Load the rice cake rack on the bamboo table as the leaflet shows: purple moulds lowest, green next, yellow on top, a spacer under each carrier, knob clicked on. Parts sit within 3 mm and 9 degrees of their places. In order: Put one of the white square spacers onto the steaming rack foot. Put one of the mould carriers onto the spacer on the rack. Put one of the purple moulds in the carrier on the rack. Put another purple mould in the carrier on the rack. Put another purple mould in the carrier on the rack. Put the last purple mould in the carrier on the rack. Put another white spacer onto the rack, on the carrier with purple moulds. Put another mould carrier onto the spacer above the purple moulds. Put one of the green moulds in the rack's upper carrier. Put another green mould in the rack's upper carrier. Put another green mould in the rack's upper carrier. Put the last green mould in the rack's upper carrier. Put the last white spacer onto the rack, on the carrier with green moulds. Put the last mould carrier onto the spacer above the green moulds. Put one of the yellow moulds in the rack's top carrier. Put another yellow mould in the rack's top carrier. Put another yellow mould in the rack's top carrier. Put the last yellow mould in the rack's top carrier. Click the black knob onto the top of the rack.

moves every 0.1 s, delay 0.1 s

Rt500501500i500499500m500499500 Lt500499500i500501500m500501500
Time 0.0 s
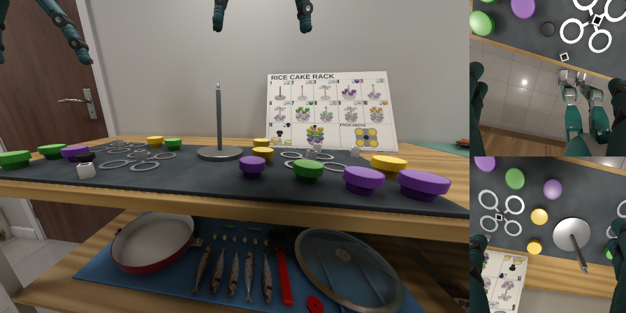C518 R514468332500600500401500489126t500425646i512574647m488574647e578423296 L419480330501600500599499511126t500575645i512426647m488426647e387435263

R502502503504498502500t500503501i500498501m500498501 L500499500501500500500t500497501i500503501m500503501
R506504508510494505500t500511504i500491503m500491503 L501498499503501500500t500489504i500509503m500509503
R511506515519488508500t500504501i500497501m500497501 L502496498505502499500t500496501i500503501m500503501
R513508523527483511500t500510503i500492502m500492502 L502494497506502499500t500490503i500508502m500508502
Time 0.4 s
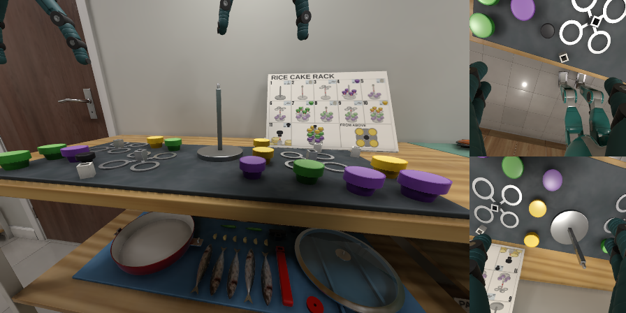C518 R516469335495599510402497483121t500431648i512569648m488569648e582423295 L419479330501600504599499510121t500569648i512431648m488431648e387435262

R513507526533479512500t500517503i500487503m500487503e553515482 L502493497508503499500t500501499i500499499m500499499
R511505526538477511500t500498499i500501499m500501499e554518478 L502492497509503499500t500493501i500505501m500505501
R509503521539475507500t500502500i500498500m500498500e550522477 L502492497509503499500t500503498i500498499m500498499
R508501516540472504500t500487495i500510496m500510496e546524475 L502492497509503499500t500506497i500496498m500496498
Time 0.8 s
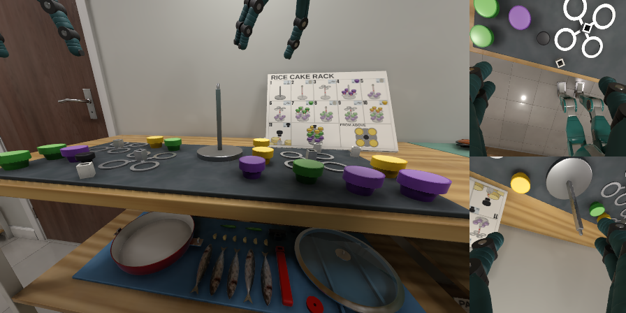C518 R520471347470580552413499450107t500439649i512563650m488563650e603430289 L420476329503599516600496506112t500564648i512434649m488434649e383435257

R508502510538472500500i500507497m500507497 L502494496509503499500
R508501504538473497500 L502491497509503499500
R511502499537475493500 L502493497509503500500
R515502496536476490500 L502493497509503500500
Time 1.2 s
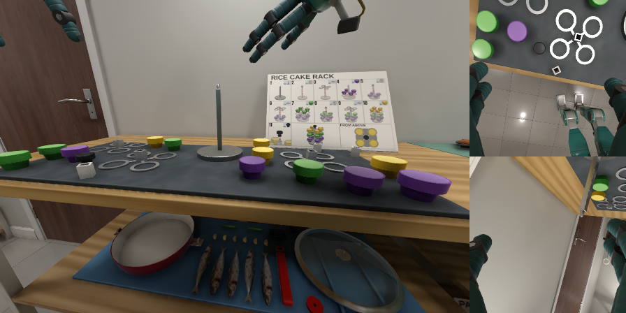C518 R523471351445545570440537429123t500430645i512570647m488570647e621440279 L421473328505596529600495500124t500571645i512430647m488430647e379435251

R519502494535478487500t500499500 L502492497509503500500
R524502493535479485500 L503492497509504500500
R526500493532482483500 L502493497509503500500
R527498494529485481500 L501494497508502500500
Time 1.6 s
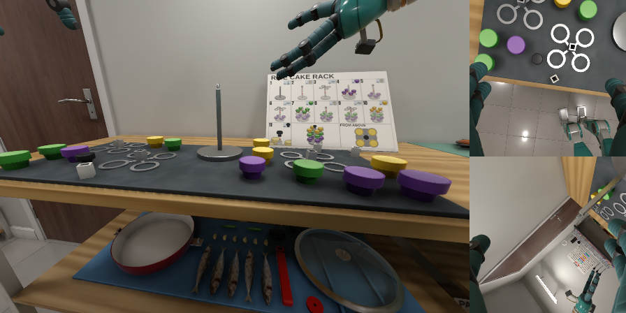C518 R532472348428522566474580446125t500428645i512571646m488571646e631447266 L422469327506591542600496495124t500572645i512430647m488430647e376436245

R527495495528486480500 L502494497507503500500
R530493495530484476500 L502494497508503500500
R532491494531483472500 L502493498509503500500
R529489492529483469500 L502493497509503500500
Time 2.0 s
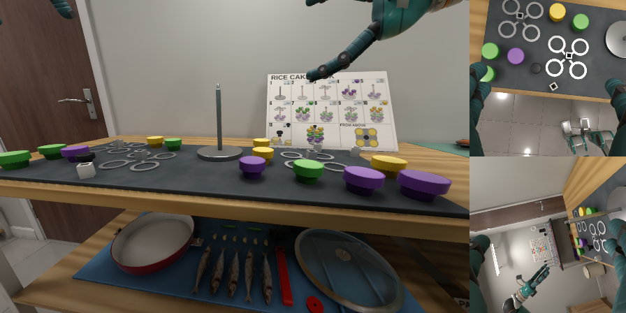C518 R544469346421519558514598485125t500428645i512571646m488571646e636447255 L423466326508585552599497491124t500572645i512430647m488430647e374437239

R524488491526484467500 L502493497509502500500
R518490491523484464500 L502494497509502500500
R513491492522484462500 L502495498508502501500
R510493494519485460500 L501496498505502500500
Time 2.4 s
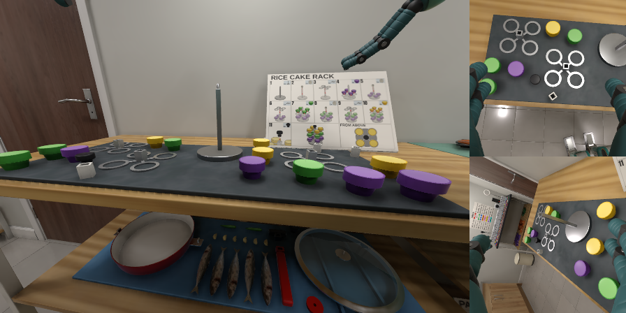C518 R554465342422540549558576530125t500428645i512571646m488571646e637446249 L424463325509577563599499487124t500572645i512430647m488430647e372439234

R508496495517486459500 L500497499503501500500
R506496498515489460500 L500499500502500500500
R505495501513493464500
R503495501509496474500 L500500500
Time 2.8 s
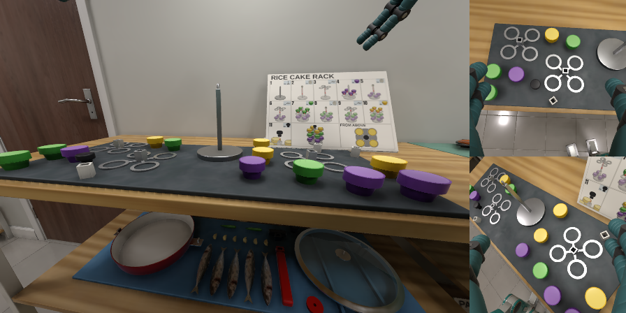C518 R558463340446568550580522556125t500428645i512571646m488571646e635444254 L424462325510574566599500485124t500572645i512430647m488430647e371439231

R502497501506498483500
R501499501503499491500
hold
hold
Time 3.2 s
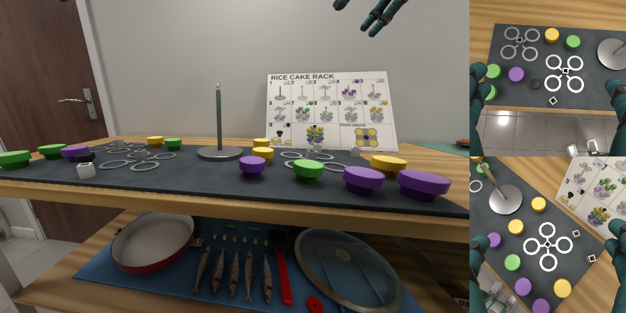C518 R559462340461575554580500560125t500428645i512571646m488571646e633443260 L424462325510574566599500486124t500572645i512430647m488430647e371439231

hold
R504508502500499501500t500509500i500491500m500491500 L503508503t500490500i500508500m500508500
R509518506500498501500t500513500i500487500m500487500 L507518507t500487500i500512500m500512500
R516531511500496500500i500488500m500488500 L512530512t500488500i500512500m500512500
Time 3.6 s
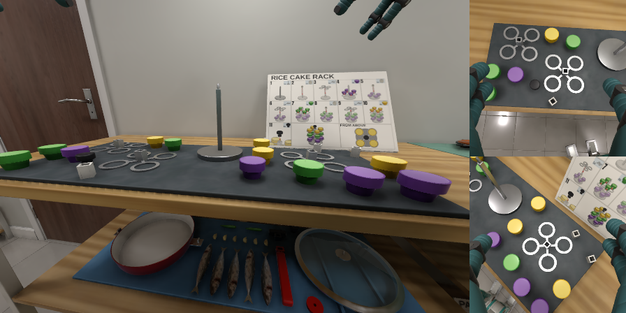C518 R560465341460574553580500560115t500433646i512565647m488565647e633443259 L425465326510574566599500486114t500566646i512434647m488434647e371439232

R522540514501494500500t500507500i500488500m500488500 L515540516501501500500t500493500i500511500m500511500
R525545515501494501500t500505500i500488500m500488500 L517546518t500495500i500512500m500512500e504503520
R525545515501494501500t500505500i500488500m500488500 L518546517t500496500i500512500m500512500e506503524
R525546516501494500500t500506500i500488500m500488500 L518546517t500495500i500512500m500512500e507506527
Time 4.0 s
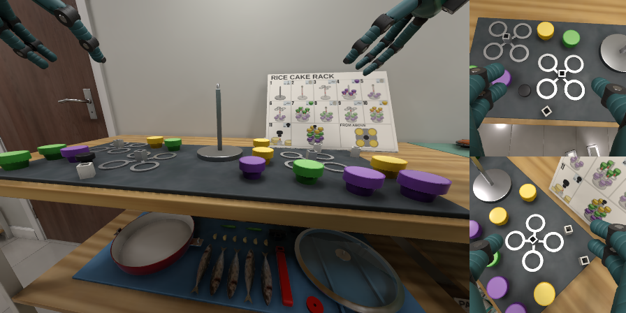C518 R569482347455574550575500567089t500444646i512550647m488550647e635446255 L431482332510574567599500485089t500556646i512449647m488449647e372441239

R524547516500494500500t500508500i500488500m500488500 L517547518501500500500t500493500i500512500m500512500
R523546516500494501500t500509500i500488500m500488500 L517546518t500491500i500512500m500512500
R523546515501494501500t500509500i500489500m500489500 L516546518t500491500i500512500m500512500
R521548513501494500500t500509500i500495500m500495500 L514546517501500499500t500491500i500505500m500505500
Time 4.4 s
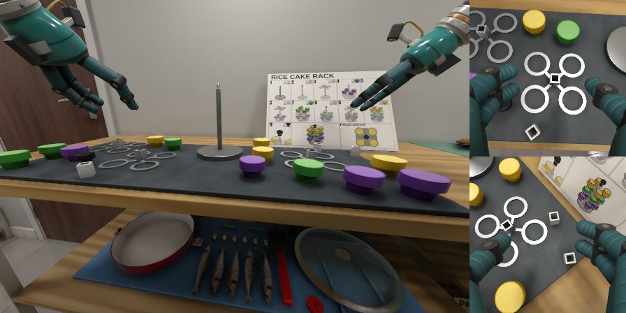C518 R580502354450573546568501573066t500453646i512536647m488536647e636449257 L439502340510573567599500485067t500547646i512463647m488463647e376445252

R518546511501494500500t500509500i500496500m500496500 L512543516t500491500i500505500m500505500
R511535507501496500500t500511500 L508533513t500489500e510514520
R505523503501498500500t500502500i500497500m500497500 L504520509501501500500t500498500i500503500m500503500
R502511501t500509498i500490498m500490498 L501509504t500491498i500509498m500509498
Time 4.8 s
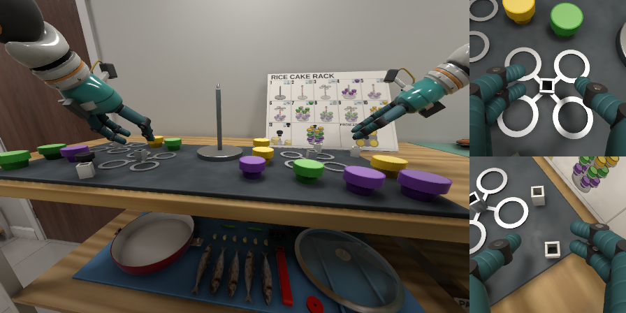C518 R586519358446572543563500578050t500464646i512531647m488531647e635455263 L444519347511573568599499485049t500536646i512469647m488469647e380453263

Rt500502500i500499500m500499500 L500505500500500500500t500498500i500501500m500501500
Rt500510498i500495499m500495499 Lt500490499i500505499m500505499
Rt500501501i500504501m500504501 Lt500499501i500496501m500496501
R500501499t500502501i500497501m500497501
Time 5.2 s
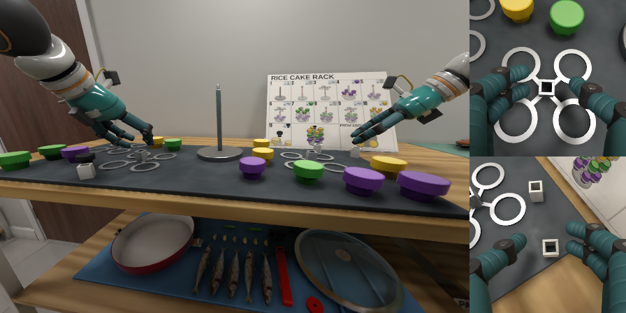C518 R586522358446572543562500578039t500471645i512526646m488526646e635456264 L444521347511573568599499484038t500530645i512474646m488474646e381454264

R501506499t500503501i500496501m500496501
R502511499t500505500i500495500m500495500
R502515500t500505500i500494500m500494500
R501516500t500505500i500494500m500494500
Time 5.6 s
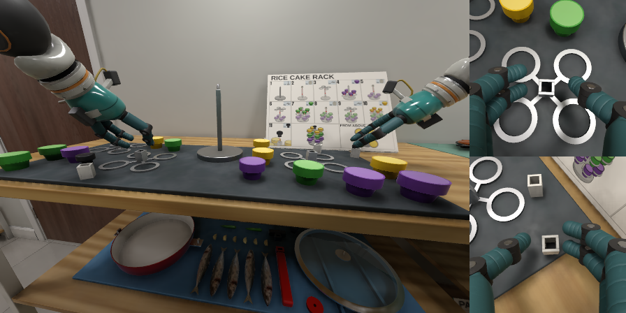C518 R587525358446572543562500578032t500474646i512523647m488523647e635456264 L444521347511573568599499484043t500531646i512470647m488470647e381454264

R500513500499499499500t500505500i500494500m500494500
R500508500t500505500i500494500m500494500
R500504500500500500500t500505500i500494500m500494500
Rt500505500i500494500m500494500
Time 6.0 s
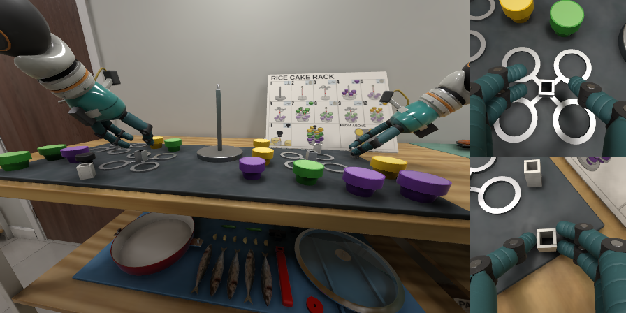C518 R587529358446573542562500579019t500480646i512516647m488516647e634459266 L444521347511573568599499484043t500531646i512470647m488470647e381454264

Rt500501500i500499500m500494500
Rt500504498i500497498m500497498
Rt500507497i500495497m500495497
Rt500510496i500493497m500494497
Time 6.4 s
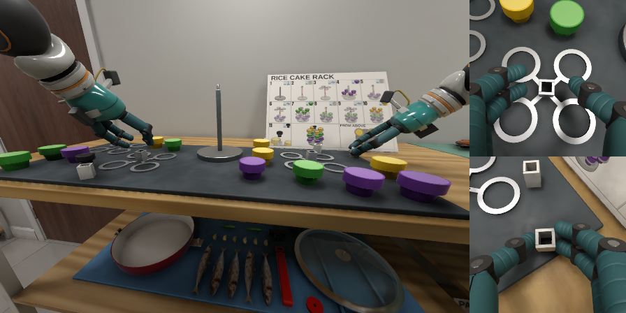C518 R587529358446573543562500579017t500481646i512514647m488514647e635459265 L444521347511573568599499484043t500531646i512470647m488470647e381454264

hold
R499500500
R497493500m500493498
R493484499500501500500t500507498i500494498m500494498
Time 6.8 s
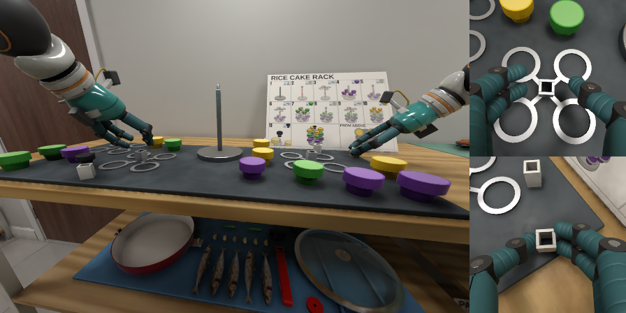C518 R587529357446573542562500579016t500482645i512514646m488514646e634459266 L444521347511573568599499484043t500531646i512470647m488470647e381454264

R481474498500506500500t500506498i500495498m500495498
R468469497500510500500
R461471496500512500500
R459475496500512500500i500495499
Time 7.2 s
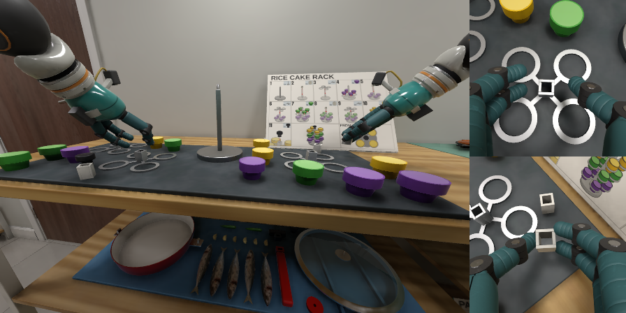C518 R577518357451573548569499572016t500481645i512514646m488514646e635454264 L444521347511572568599499484043t500531646i512470647m488470647e381454264

R457477496500512501500e493490509
R457477496500513501500
R455477496500513500500
R453478496500513500500
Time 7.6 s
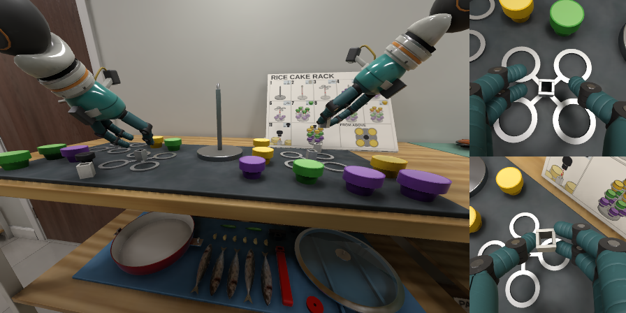C518 R558508355460572556581500558016t500481645i512514647m488514646e632450267 L444520347511573568599499484043t500531646i512470647m488470647e381454264

R453479496500514500500
R452480496500514501500
R451480496500513501500
R452481496500513500500e457490539
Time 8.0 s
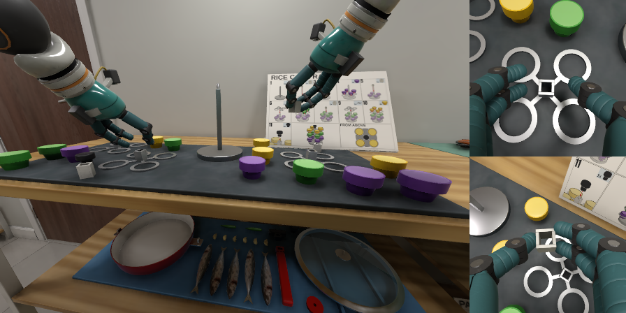C518 R537499353472572563591500541016t500481645i512514647m488514646e622449281 L444520347511573568599499484043t500531646i512470647m488470647e381454264

R451480496500514500500e450487538
R451481496500513500500e445486534
R451481496500513500500
R451480496500513500500
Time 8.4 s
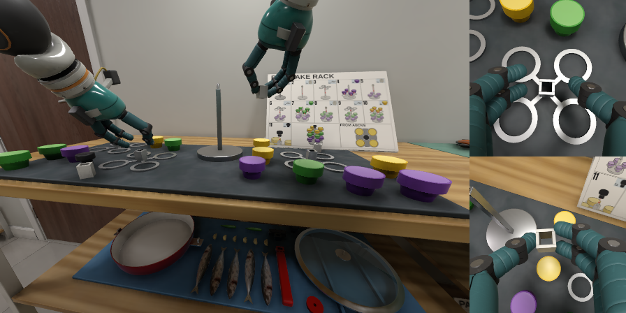C518 R516490351485572567597500522016t500481645i512514647m488514646e602444297 L444520347511573568599499484043t500531646i512470647m488470647e381454264

R453481495500513500500
R454482496500512500500
R463485497500509500500
R475490498500506500500
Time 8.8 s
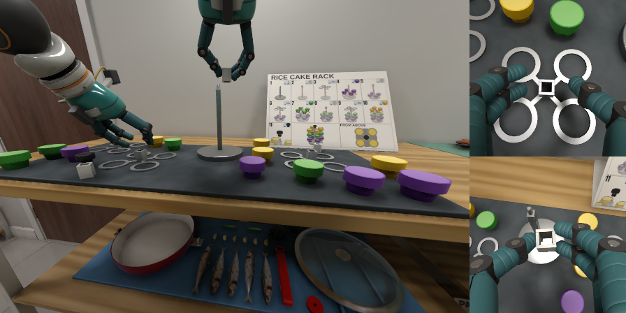C518 R496482350497573569600500504016t500481645i512514647m488514646e575439305 L444520347511573568599499484043t500531646i512470647m488470647e381454264

R488494499
hold
R500500500
hold
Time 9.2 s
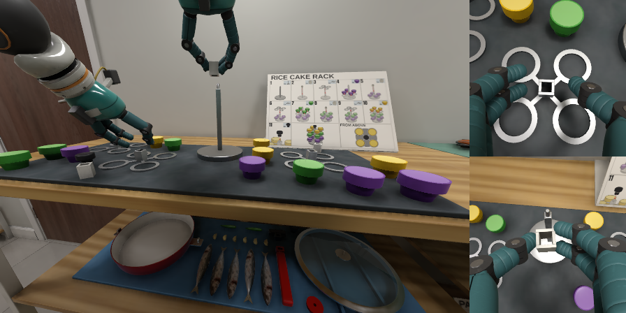C518 R492480349500573569600500500016t500481645i512514647m488514646e566437306 L444520347511573568599499484043t500531646i512470647m488470647e381454264

hold
R500500507
R501500516501499500500
R501501522501498499500
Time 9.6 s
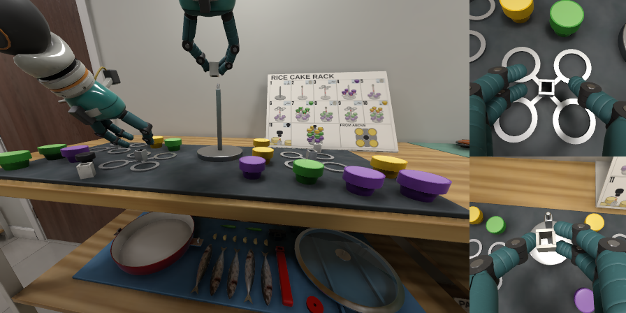C518 R492480351500572569600500500016t500481645i512514647m488514646e566437306 L444520347511573568599499484043t500531646i512470647m488470647e381454264

R501501525e499500500
R501500520501499499500i500494498m500496499e499500500
R500500512501499499500
R500503505
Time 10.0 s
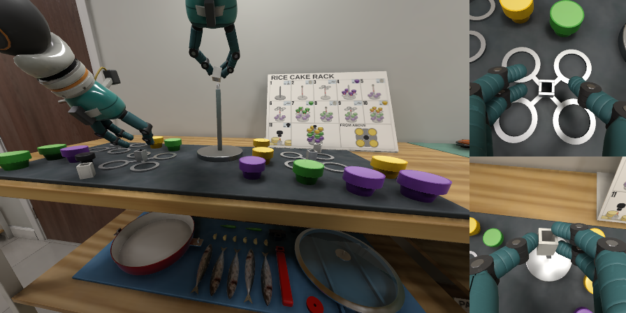C518 R492480360500572570600498502014t500482645i512512646m488515646e566438306 L444520347511573568599499484043t500531646i512470647m488470647e381454264

R500503501i500498499m500494498
R500506500
R500506500
R500506500t500506498
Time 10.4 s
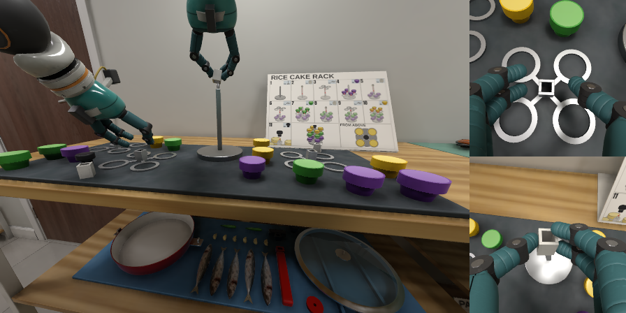C518 R492481361499571570600498503013t500483645i512511646m488514646e566439306 L444520347511572568599499484043t500531646i512470647m488470647e381454264

R500506500i500497499m500493498
Rt500507498
Ri500496499m500492498
hold
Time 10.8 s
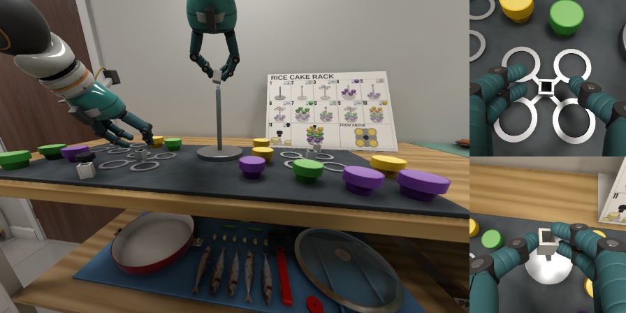C518 R492481361499571570600498503013t500483645i512511645m488514646e566439307 L444520347511573568599499484043t500531646i512470647m488470647e381454264

R499501502m500492497
R498495503
R499494494499499500500
R501496481499498501500t500505498i500498499m500494498
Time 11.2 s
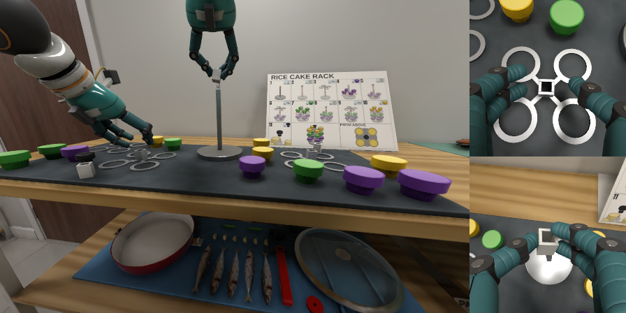C518 R492480361499572570600498503013t500483645i512511646m488514646e565439306 L444520347511573568599499484043t500531646i512470647m488470647e381454264

R502499474i500499499m500495498
R502501473499499501500
R502501481499499501500t500505499i500499500
R500501492m500494498
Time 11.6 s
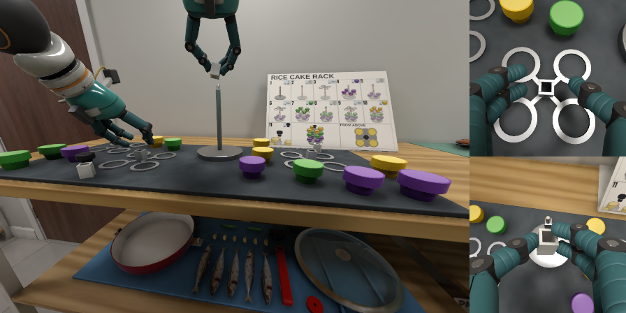C518 R492480351497572569600500505013t500483645i512512646m488514646e568437306 L444520347511572568599499484043t500531646i512470647m488470647e381454264

hold
R500500500
hold
R500500506505500499500
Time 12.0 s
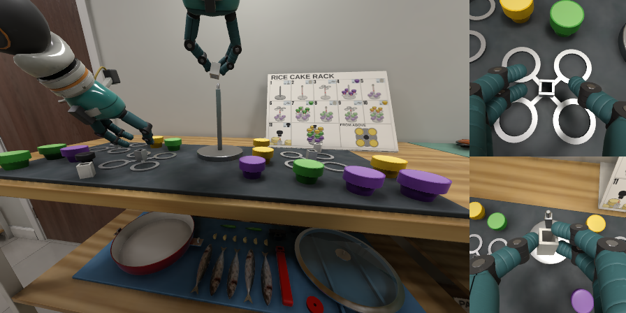C518 R492480350496573569600500506013t500483645i512512646m488514647e569437305 L444520347511573568599499484043t500531646i512470647m488470647e381454264

R499501514511500498500
R498501515512499497500
R498501513511499497500
R499500512510500498500
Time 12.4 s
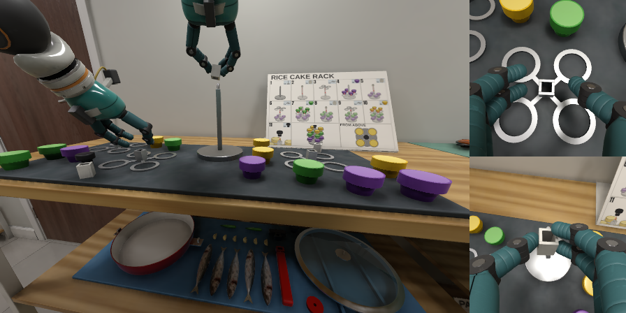C518 R492480355498562578600496506013t500483645i512512646m488514647e568438306 L444520347511573568599499484043t500531646i512470647m488470647e381454264

R499500511509500498500
R499501509507500498500
R499502507506499499500
R500503504
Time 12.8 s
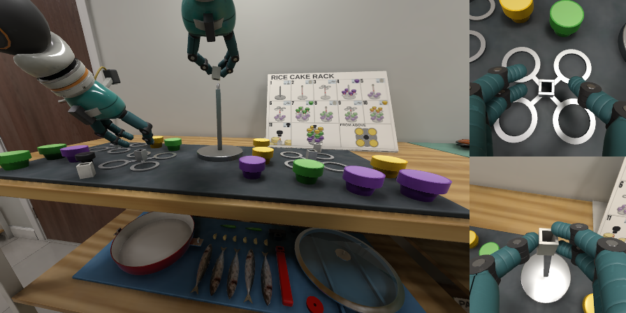C518 R491480360499552585600492505013t500483645i512512646m488514647e566439306 L444520347511573568599499484043t500531646i512470647m488470647e381454264

R500504502501500500500
R500505500
R500506500
R500504500
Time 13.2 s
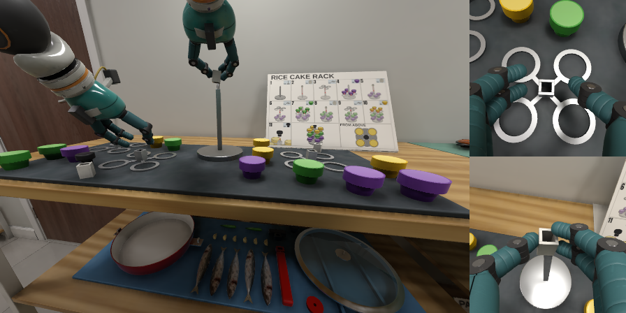C518 R491482361499550586600492506013t500483645i512512646m488514646e566440307 L444520347511573568599499484043t500531646i512470647m488470647e381454264

hold
Rt500506497i500498499m500493497
Rt500507497i500497499m500492497
hold
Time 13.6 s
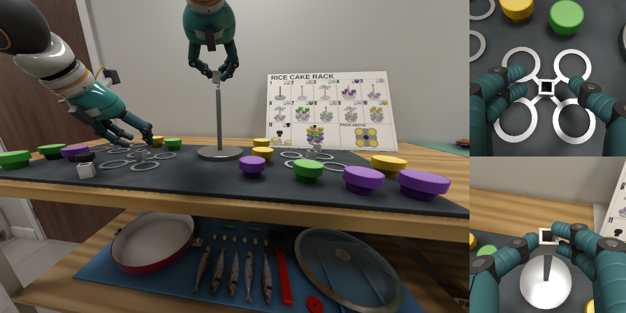C518 R491482361499550587600492506013t500483645i512512646m488514646e565440307 L444520347511573568599499484043t500531646i512470647m488470647e381454264

R500499500
R500493499
R500491495496501501500
R501495489492501502500t500504499i500499500m500494498
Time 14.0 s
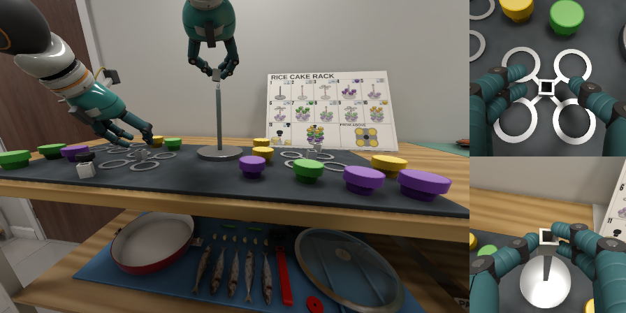C518 R491480360499551586600492506013t500483645i512512646m488514646e566440307 L444520347511573568599499484043t500531646i512470647m488470647e381454264

R501499485488502503500e503493497
R501500485487502503500
R500499485487502503500t500505498
R501501485487502503500
